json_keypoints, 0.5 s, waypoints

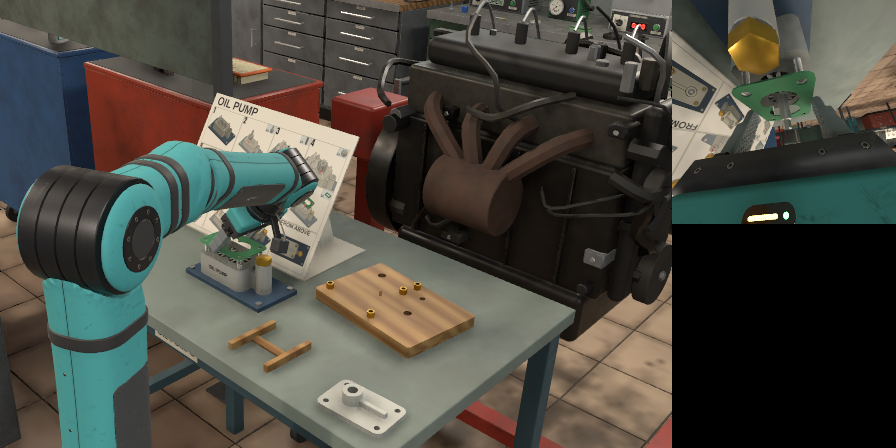R 541 392 930, -4 66 -75, -100 -6 0, 75. Camera -257 -671 1583, 64 64 -42, 71 -70 4
{"arm": {"points": [545.7, 312.8, 1019.8, 588.8, 394.5, 929.7, 494.0, 389.2, 929.5]}}

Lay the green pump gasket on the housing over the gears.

{"arm": {"points": [545.0, 312.5, 1002.0, 583.3, 393.9, 911.9, 498.4, 389.3, 911.7]}}
